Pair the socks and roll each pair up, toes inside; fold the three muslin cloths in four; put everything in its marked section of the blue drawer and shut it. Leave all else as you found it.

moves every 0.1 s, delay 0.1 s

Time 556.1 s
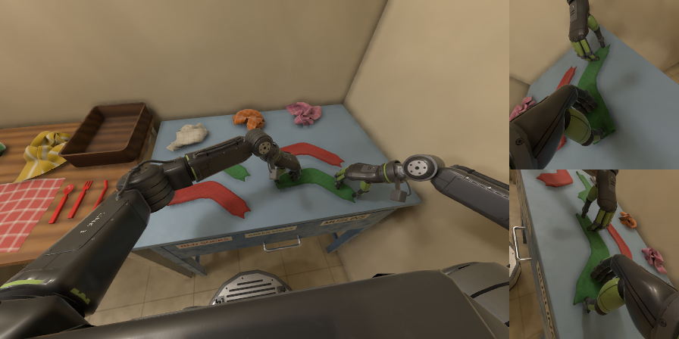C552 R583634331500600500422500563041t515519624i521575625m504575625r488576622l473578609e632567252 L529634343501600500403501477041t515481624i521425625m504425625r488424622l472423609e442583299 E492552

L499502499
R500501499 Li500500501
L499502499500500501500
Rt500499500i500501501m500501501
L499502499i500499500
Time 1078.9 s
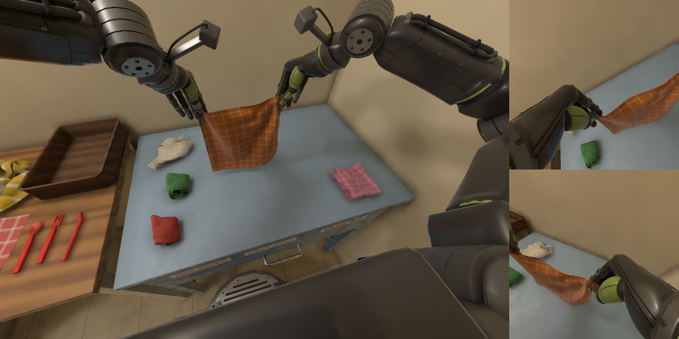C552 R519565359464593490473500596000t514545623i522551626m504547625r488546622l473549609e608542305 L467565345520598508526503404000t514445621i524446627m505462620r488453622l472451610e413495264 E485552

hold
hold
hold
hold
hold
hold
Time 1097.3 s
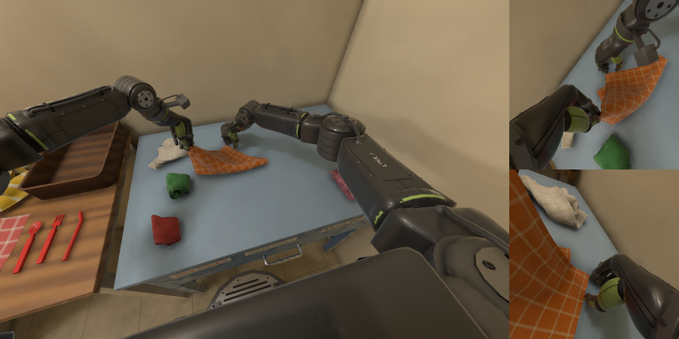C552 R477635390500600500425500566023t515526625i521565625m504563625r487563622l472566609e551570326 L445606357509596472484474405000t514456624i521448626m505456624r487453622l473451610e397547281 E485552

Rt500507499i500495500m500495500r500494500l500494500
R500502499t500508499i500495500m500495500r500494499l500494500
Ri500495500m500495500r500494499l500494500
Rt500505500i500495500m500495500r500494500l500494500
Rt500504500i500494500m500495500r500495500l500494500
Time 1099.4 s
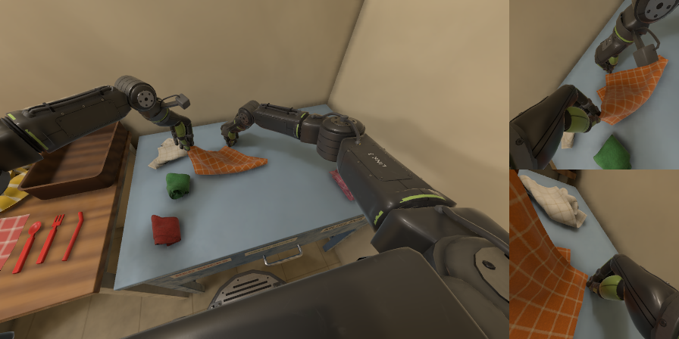C552 R476635390500600500425500566000t514549623i522550626m504546625r487547622l472549609e551570326 L445606356509596472484474405000t514456624i521448626m505456624r487453622l473451610e397547281 E485552

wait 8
R501499498
R502498498
R503496498
R503493497
R503490497
R503488496
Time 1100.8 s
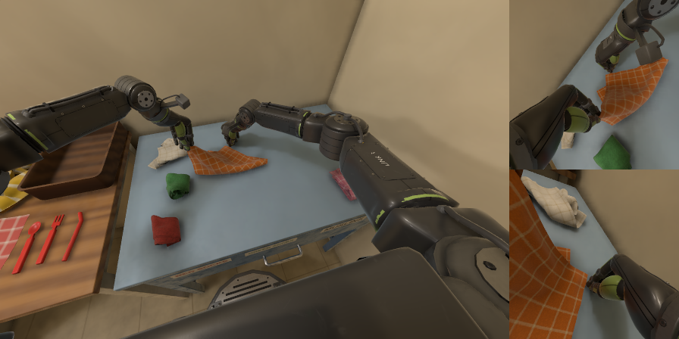C552 R477633389500600500425500566000t514549623i522550626m504546625r487547622l472549609e552569326 L445606356509596472484474405000t514456624i521448626m505456624r487453622l473451610e397547281 E485552

R502487496
R503488497500501500500
R502490497t501494501i499500500m500504500r500504500l500504500
R502492497t500494500i500501500
R502493498t500494500m499504501
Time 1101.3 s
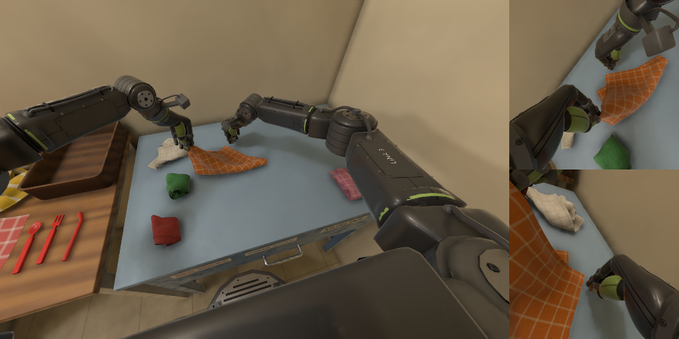C552 R478627388500600500426500567000t515545624i522552626m504548624r487549621l472552609e556566327 L445606356509596472484474405000t514456624i521448626m505456624r487453622l473451610e397547281 E485552

R501495498t500501498i500497499m499502501
hold
Rt501503499i500501500
Rt501504499
hold
Rt501504499m501499500
Rt501503499
Ri501502501
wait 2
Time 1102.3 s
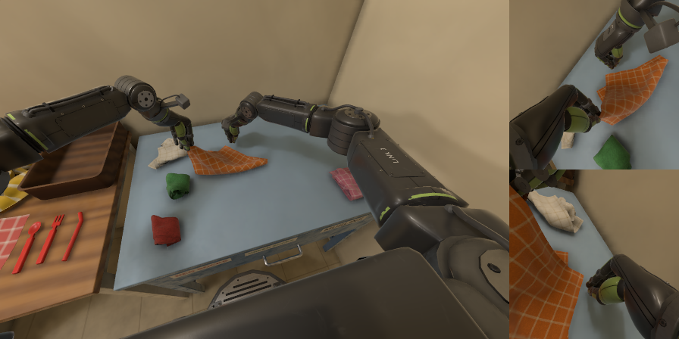C552 R479627388500600500426500567000t513542624i522550625m504550626r487551622l472553609e556566327 L445606356509596472484474405000t514456624i521448626m505456624r487453622l473451610e397547281 E485552

Rm500499499
Rt500503499i500499500
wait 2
Rt500503499
R500498499501499500500t500498500i500503500m500504500r500505501l500504500
R498498499501498500500t500487501i501513502m499512501r500512501l498512501
R497498498500497500500t500480501i500520501m500516501r500515500l500517500
R497498497500497500500t500481500i500518500m500517500r500517500
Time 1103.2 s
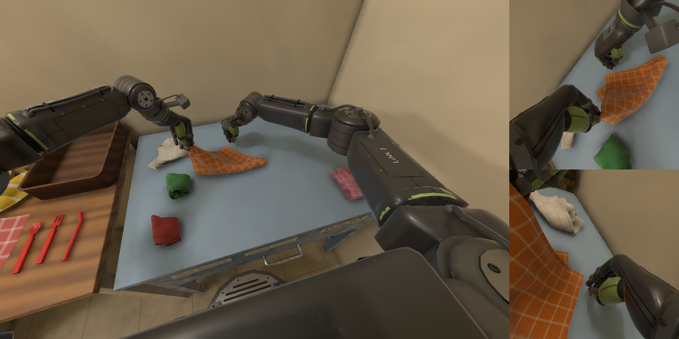C552 R478626388500600500424500565007t513536624i523558627m503557626r487558622l471561610e555566327 L445606356509596472484474405000t514456624i521448626m505456624r487453622l473451610e397547281 E485552

R496497498500496500500t500489500i498511499r500511499l501508499
R494497498500495501500l501506499
R494497498500495501500t501499500i499501499
R494498497500495500500
R494498497500495500500
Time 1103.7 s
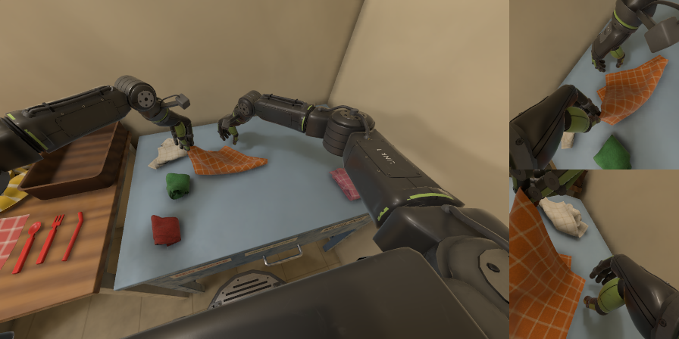C552 R475626388500600500420500559036t514521624i522572626m503571625r487572621l473574609e554566326 L445606356509596472484474405000t514456624i521448626m505456624r487453622l473451610e397547281 E485552

R494500497500495500500t501501500i499500500m501501500
R495501497500496500500
R496502497
R496502498501499500500
R497503498501499500500
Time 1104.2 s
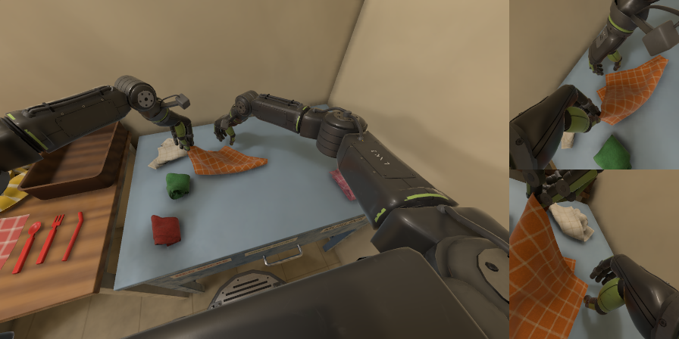C552 R472626387500600500415500553035t515522624i521572625m504572625r487572621l473575609e550567326 L445606356509596472484474405000t514456624i521448626m505456624r487453622l473451610e397547281 E485552

R498503498500499500500
R499502499
R499501499
R500501498
R500500498
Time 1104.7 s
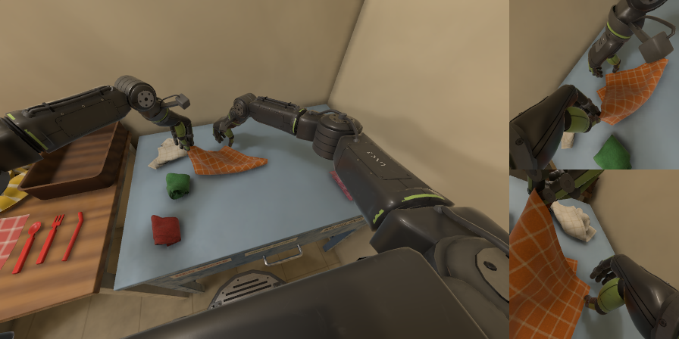C552 R471628387500600500415500552035t515522624i521572625m504572625r487572621l473575609e548569326 L445606356509596472484474405000t514456624i521448626m505456624r487453622l473451610e397547281 E485552

hold
hold
R500500498
R500501498
R500502499
R501503499
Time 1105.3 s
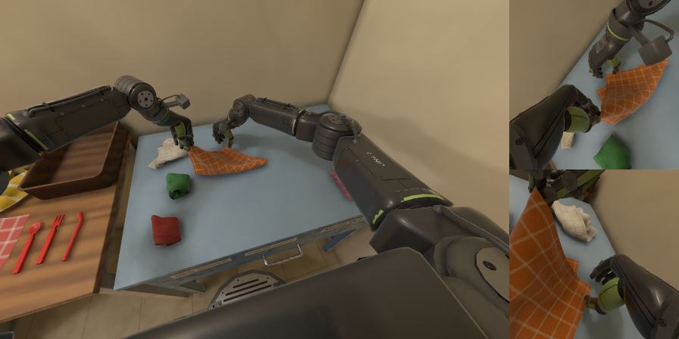C552 R471629386500600500415500552035t515522624i521572625m504572625r487572621l473575609e548569326 L445606356509596472484474405000t514456624i521448626m505456624r487453622l473451610e397547281 E485552

R501504498
R501504498
R500503499
R500503499
R500502498
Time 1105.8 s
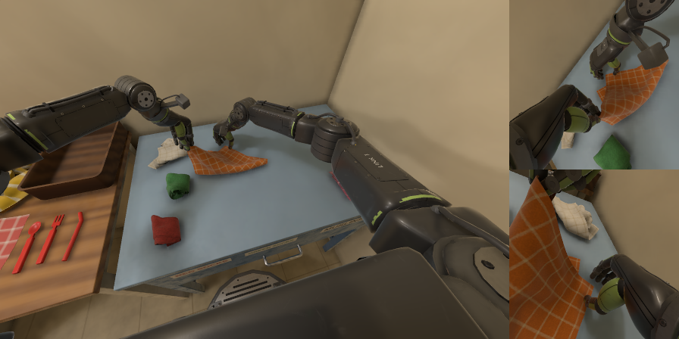C552 R470632386500600500415500552035t515522624i521572625m504572625r487572621l473575609e547571325 L445606356509596472484474405000t514456624i521448626m505456624r487453622l473451610e397547281 E485552

R501501498
hold
hold
R501499499
hold
hold
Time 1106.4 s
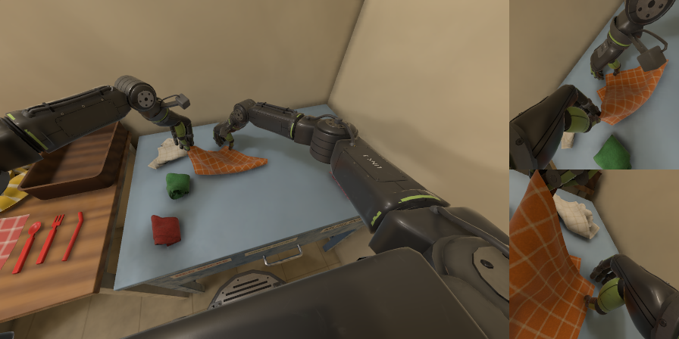C552 R471633386500600500415500552035t515522624i521572625m504572625r487572621l473575609e547571325 L445606356509596472484474405000t514456624i521448626m505456624r487453622l473451610e397547281 E485552

R500500498
R500501498
R501502499
R501502499
R501502499
R501502499
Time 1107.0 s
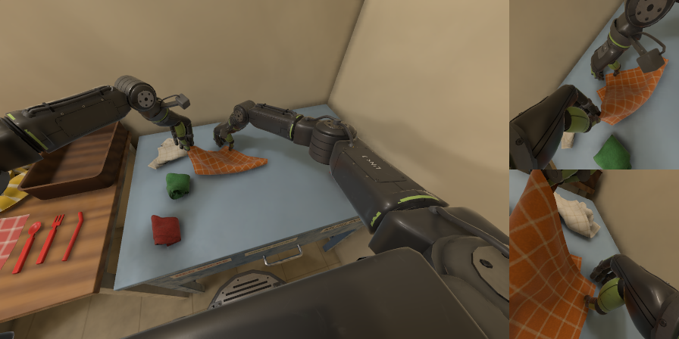C552 R470634386500600500415500552035t515522624i521572625m504572625r487572621l473575609e546572325 L445606356509596472484474405000t514456624i521448626m505456624r487453622l473451610e397547281 E485552

R501503498
hold
hold
Rt501500501
hold
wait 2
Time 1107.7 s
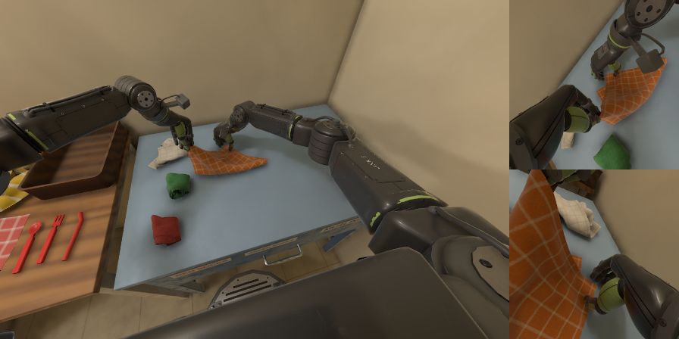C552 R470635387500600500415500552035t515522625i521572625m504572625r487572621l473575609e546572325 L445606357509596472484474405000t514456624i521448626m505456624r487453622l473451610e397547281 E485552

Rt501506500i500495500m500495500r500496500l500494500
R501503498t500506500
Rt500506500i500494500m500495500r500496500l500494500
R501503498500500501500t500506500i500494500m500495500r500496500l500495500
Rt500507500i500494500m500495500r500496500l500495500
R501503499i500494500m500495500r500496500l500496500
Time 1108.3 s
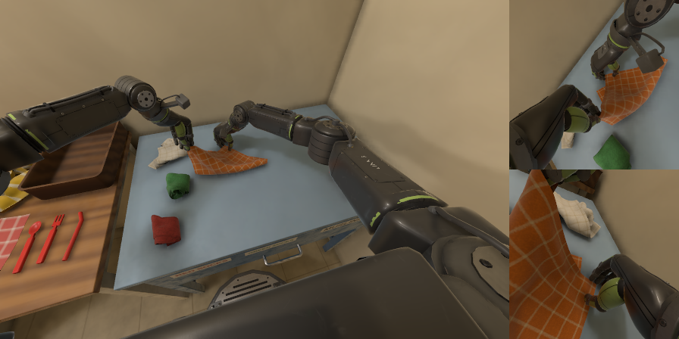C552 R470634387500600500415500552025t514525625i521565626m504566625r487567621l473568609e546572325 L445606357509596472484474405000t514456624i521448626m505456624r487453622l473451610e397547281 E485552

Rt501508499i500494500m500495500r500496500l500496500
Rt501508499i500494500m500495500r500496500l500496500
R501502498i500494500m500495500r500496500l500496500
Rt500506500i500494500m500494500r500495500l500496500
R501502498t500505500i500493500m500494500r500495500l500496500
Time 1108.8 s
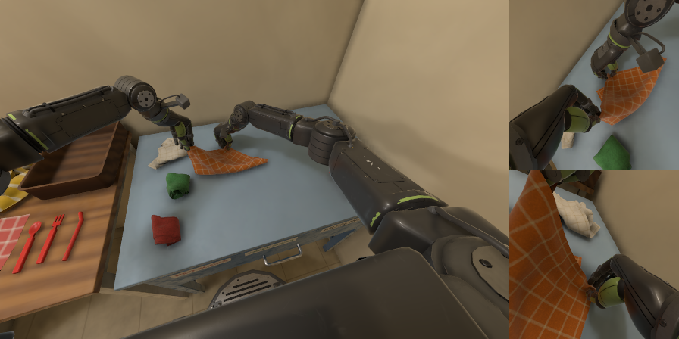C552 R470634387500600500415500552008t515534625i521556626m504558626r487561621l473561609e546572325 L445606357509596472484474405000t514456624i521448626m505456624r487453622l473451610e397547281 E485552

Rt500505500i500493499m500494500r500495500l500496500
R501503498t500506499i500494498m500494499r500495500l500496500
Rt500504499m500494499r500495500l500496500
R501503499t501511496i500493497m500497498r500492500l500493500
Rt504528488i498485493m500494496
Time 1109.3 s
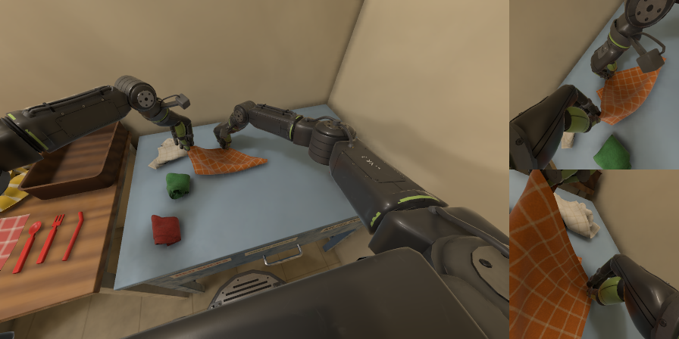C552 R470634387499600500415499552000t514536625i521550626m504550626r487552622l472554609e546572325 L445606357509596472484474405000t514456624i521448626m505456624r487453622l473451610e397547281 E485552

Rt506541478i497477489m501490494
Rt507544474i495476488m501488493
Ri493480489
Ri496478488
hold
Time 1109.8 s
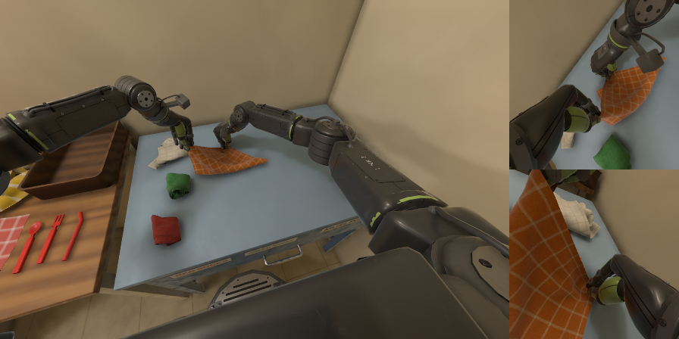C552 R470635387499600500415499552000t513540624i521546624m505551625r487547621l472549609e546572325 L445606357509596472484474405000t514456624i521448626m505456624r487453622l473451610e397547281 E485552

Rt508543474i496477487m501487493
R502503498
Rt509541475i497479488
hold
hold
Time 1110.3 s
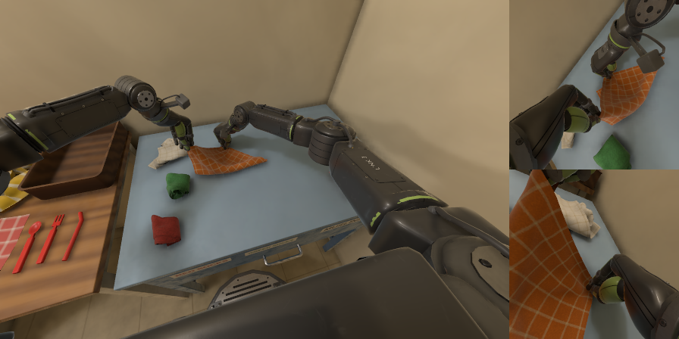C552 R470635387499600500415499552000t512545623i521543623m501552625r487547621l473549609e546573325 L445606357509596472484474405000t514456624i522448626m505456624r487453622l473451610e397547281 E485552

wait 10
R501500499
R502500499
R503498498
R504495497
R503491497m504485493
R503488497500500499500
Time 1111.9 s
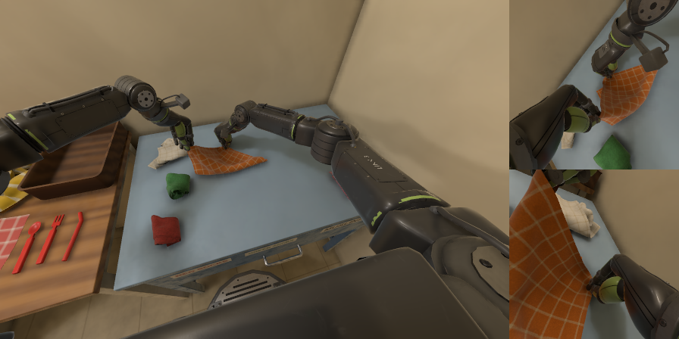C552 R471633386500600500415500552000t512545623i521543623m502552625r487547621l473549609e548572325 L445606356509596472484474405000t514456624i522448626m505456624r487453622l473451610e397547281 E485552

R503487496
R503488497
R503490497
R502491498
R502493498
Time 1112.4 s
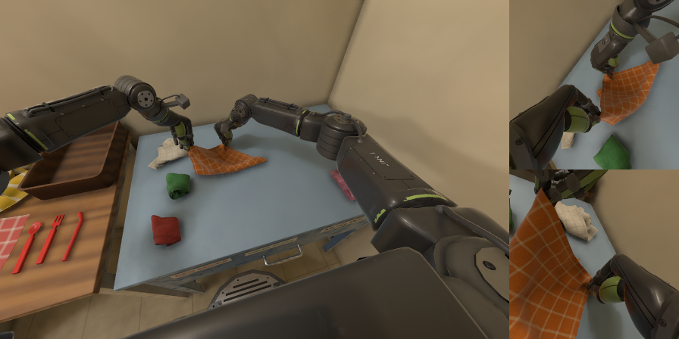C552 R472628385500600500415500552000t512545623i521543623m502552625r487547621l473549609e551569326 L445606356509596472484474405000t514456624i522448626m505456624r487453622l473451610e397547281 E485552

R502495498
hold
hold
hold
R502498498 L502499498
R504496497500501500500 L503499498500499500500
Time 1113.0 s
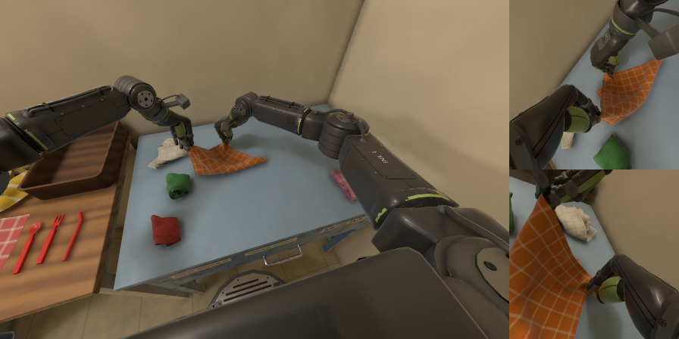C552 R473627385500600500415500552000t512545623i521543623m502552625r487547621l473549609e552568326 L445606356509596472484474405000t514456624i522448626m505456624r487453622l473451610e397547281 E485552

R508494497500503500500 L504498497500498500500
R511492496499503501500 L505498495501498500500
R515490494499504501500 L506499494501497499500
R517489493499505501500 L508499493501496499500
R520487492499506501500 L509499492502496499500
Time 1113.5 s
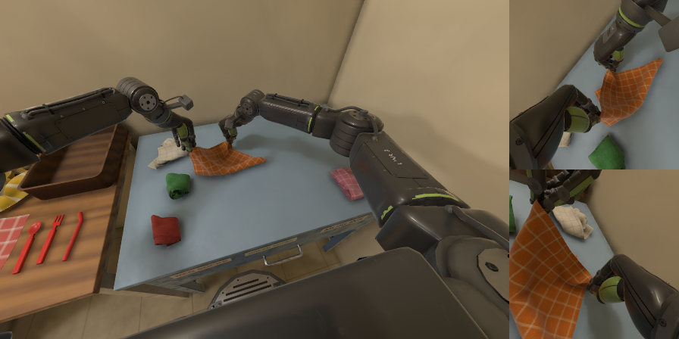C552 R478623383499600499418500557000t512545623i521543623m502552625r487547621l473549609e558567326 L447606354512596473488475404000t514456624i522448626m505456624r487453622l473451610e397547280 E485552

R523485491498507501500e526489498 L511499491502495499500
R525484490498508501500 L511499490501495499500
R526484489498508501500 L512498488501495499500
R526485487498508501500 L511499488502494499500
R525486486498508501500 L511500487502494499500
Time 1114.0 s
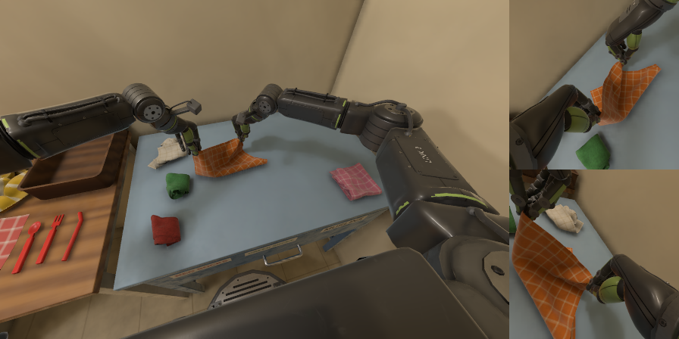C552 R491616378497600496427500568000t512545623i521543623m502552625r487547621l473549609e574562325 L453605350515596478496478403000t514455624i522448626m505455624r487453622l473451610e395545279 E485552

R524489484498508501500 L511500485502495499500
R522491482498508501500 L511499485503495499500
R522492479497507500500 L510500484503495499500e497497497
R521493478497507500500 L509501482502496499500e497496497
R521495477497508500500 L509501481502496500500
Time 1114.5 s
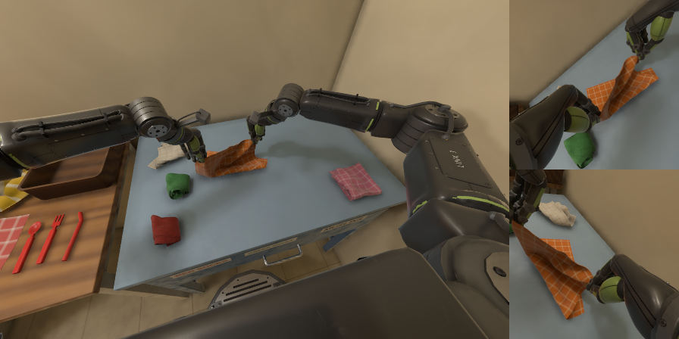C552 R504611367494600493439502579000t512546622i521544623m502552626r487547621l473549609e591559318 L460606341520597484506483402000t514455624i522448626m505455624r487453622l473451610e392544276 E485552

R521497475497508500500 L510501481503495500500
R520497475497508500500 L510501481503495499500
R520497475497508500500 L510502481502496499500
R519498474497508500500 L509503480502496500500
R518500474497508500500 L509504480502496500500
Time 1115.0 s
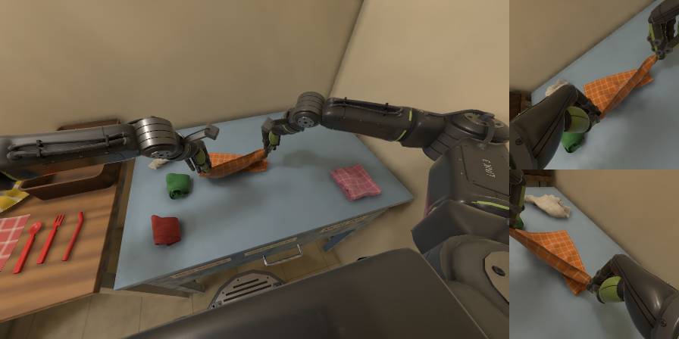C552 R515610356492599489451505587000t512546622i521543623m502552626r487547621l473549609e601558312 L465608333521597490514487402000t514455624i522448626m505455624r487453622l473451610e391545276 E485552

R516502474497508500500 L508505480502496499500
R515503474496508500500 L508506479501496499500e502501502
R514505474495507500500 L507507479500496500500e503503503
R513507473495507499500e512499488 L507508479500496500500e505506503
R512509472495507499500e511498489 L507510478500496500500
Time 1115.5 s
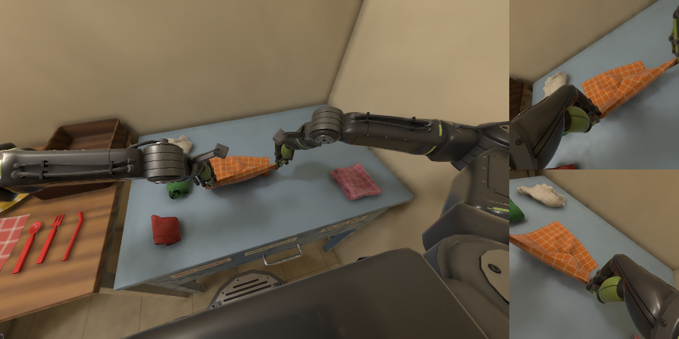C552 R524612340489598483465513593000t512546622i521544623m502552626r487547621l473549609e611557303 L470611321523597494522489403000t514455624i522448626m505455624r487453622l473451610e392547277 E485552

R511509473495506499500e509498490 L506509477499497500500
R510511474494504499500 L506511477498498500500
R509510475494503498500 L506510478498498499500
R508509477495503498500 L505509480498499499500
R507508481496502499500 L504508482497499500500
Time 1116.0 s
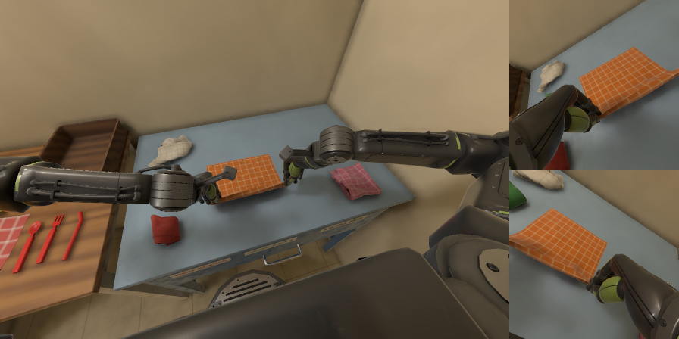C552 R528617327489596475473521594000t512546622i521544623m502552626r487547621l473549609e614558299 L473617311524597493526487404000t514455624i522448626m505455624r487453622l473451610e394551279 E485552

R506506485496501499500 L502506486497500500500
R504504488497500499500 L502505489
R502503491498500499500 L500503491499500500500
R502502494498500499500 L500502493
hold
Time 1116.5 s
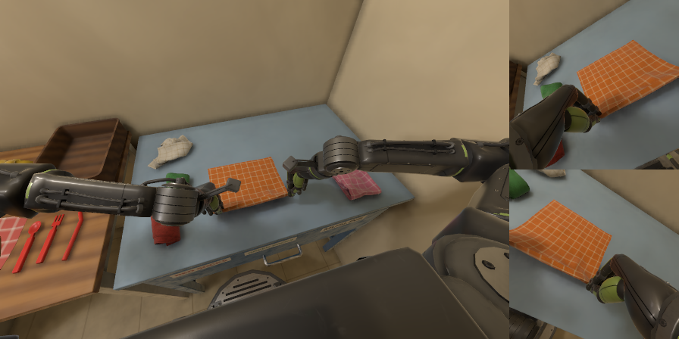C552 R531621320490595470475527593000t512546622i521544623m502552626r487547621l473549609e617558296 L475620305524597490526483405000t514455624i522448626m505455624r487453622l473451610e395554280 E485552

hold
hold
R499498502 L498498501499500499500
R498497504 L497497503498500499500
R497494506 L496495506497500499500e497490498
R496492509500500499500 L495493510496500499500e498489498
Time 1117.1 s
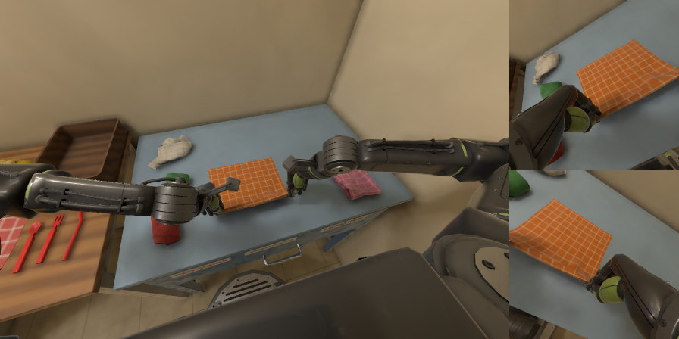C552 R531620320490594469474528593000t512546622i521544623m502552626r487547621l473549609e616558296 L475620305525596488526481405000t514455624i522448626m505455624r487453622l473451610e395554280 E485552

R495491513 L494491514496500499500
R494490516499499499500 L493490517495500499500
R492489520498499499500 L491489521494500498500
R491489523498500499500 L491489524494500498500
R490490525497500499500 L491490526494500498500
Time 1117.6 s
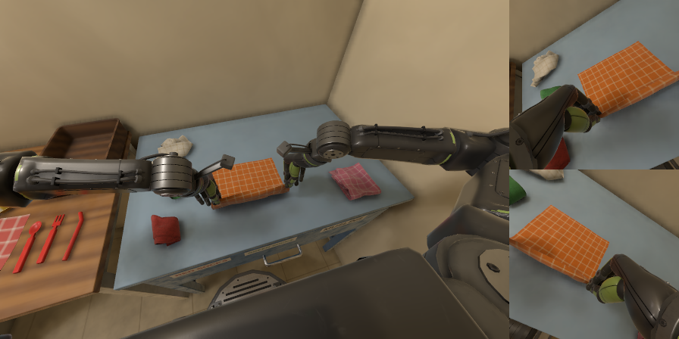C552 R527616329492594466474531592000t512546622i521544623m502552626r487547621l473549609e611558303 L472616314528594479526471408000t514455624i522448626m505455624r487453622l473451610e393549278 E485552

R490491526496500498500 L491492527494501498500
R491495526496500498500 L491495528494500498500
R491499526496500499500 L491498527495500498500e506497505
R491502526495500499500e481499516 L491502526495500498500t507461475
R491504526495500499500 L491504526496500499500
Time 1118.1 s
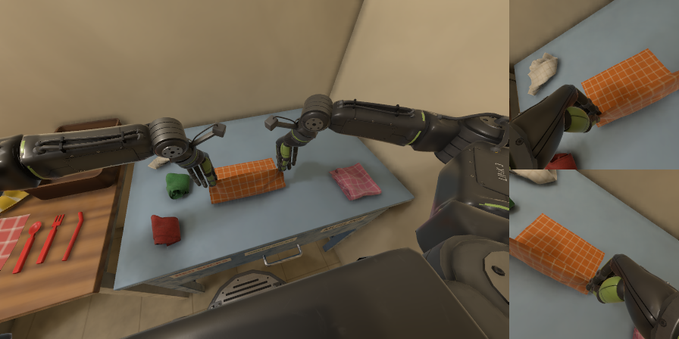C552 R523614342494591460475538589000t512546622i521543623m502552626r487547621l473549609e604558310 L468613327530590469524461411000t514454623i522448626m505455624r487453622l473451610e395548279 E485552

R492507525496500498500 L492508525496500499500
R492511524496500498500 L492512524495500499500
R492513523496500499500 L492514523496500499500
R493515523496500499500 L493515523497500499500
R494516521497500499500 L493516521497500499500
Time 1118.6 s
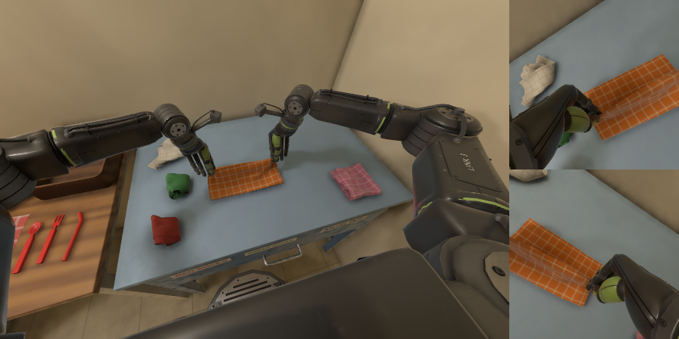C552 R519619356496587451476547585000t512546622i521544623m502553626r487547621l473549609e592559318 L464619341532586460523452415000t514454623i522448626m505455624r487453622l473451610e401553284 E485552

R494517519498501499500 L494517518497500499500
R495516516498501499500 L495515515
R496514512 L496513513499499500500
R496510509500500500500 L496511510499499500500
R497508507499500500500 L497509507499500500500
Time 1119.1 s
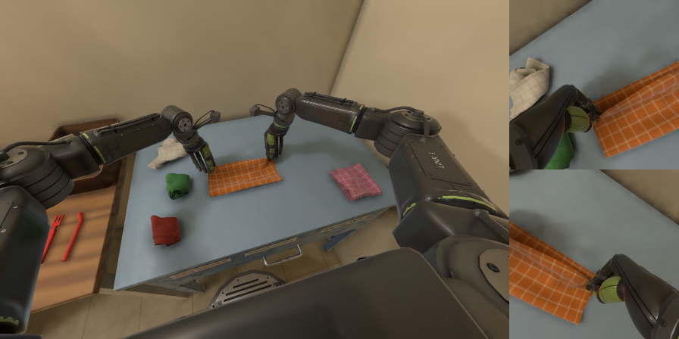C553 R517628365497584446478552582000t512546622i521544623m502552626r487547621l473549609e581564322 L462628351534583456522448418000t515454623i522448626m505455624r487453622l473451610e409560288 E485552

R498506505 L498506504
R499504503 L499504502
hold
hold
hold
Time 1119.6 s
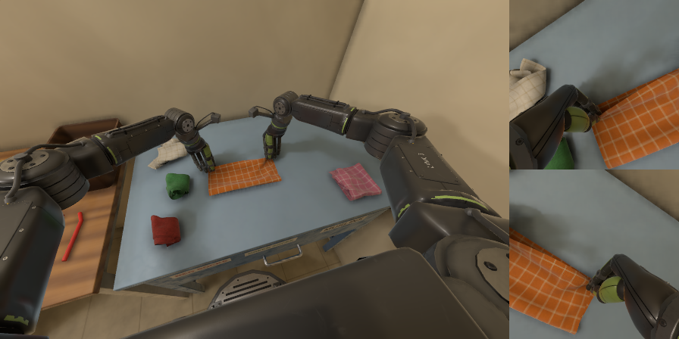C552 R516631368497584445477553582000t512546622i521544623m502552626r487547621l473549609e578566323 L461631354534583455522447418000t515454623i522448626m505455624r487453622l473451610e412562289 E485552

R500498499501500500500
R500498499502500500500 L499499499501500500500
R500499498504500500500 L499498500503500501500
R500499497505500501500 L500498500505500502500
R500498497506500501500e506497499 L500498500506500502500
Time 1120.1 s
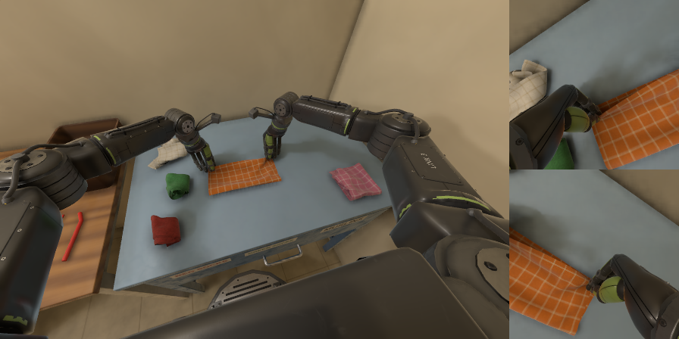C553 R516631368497586449477549584000t512546622i521544623m502553626r487547621l473549609e579566322 L461631354533584458523449417000t515454623i522448626m505455624r487453622l473451610e411562289 E485552

R500498498506500501500 L499498500506501503500
R500498498507499501500 L499498500507501503500e497494500
R500499497507499501500 L499499500507500503500
R500499497506500501500 L499498500506500502500
R500498497505500500500 L500498500505500502500
